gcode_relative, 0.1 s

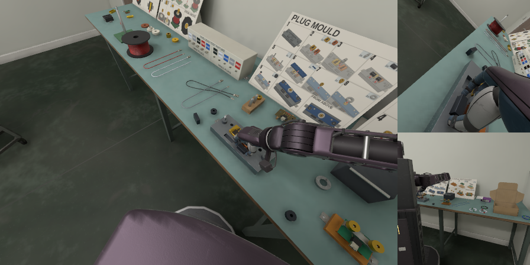R 391 -13 43, 2 0 -100, 46 89 1, 24, tips 13 14 105, 12 64 105, 5 37 53, -8 35 48, -18 35 43. Base. Camera 116 26 499, 51 22 -83, 40 -92 0

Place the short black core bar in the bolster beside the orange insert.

G91 G1 X0.0 Y0.0 Z0.0 A0.0 B0.0 C0.0 S29.9
M100 (thumb) -0.2 -1.3 -0.1
M100 (index) 1.0 0.1 -0.1
M100 (little) 0.0 -2.0 1.2
